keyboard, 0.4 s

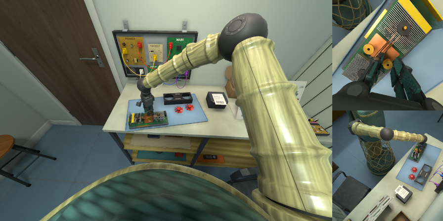R -128 611 551, 0 100 0, -55 0 83, 28. Camera 681, 0 74 67, 100 0 0

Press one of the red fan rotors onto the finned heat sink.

> d33 r41 w11 z6
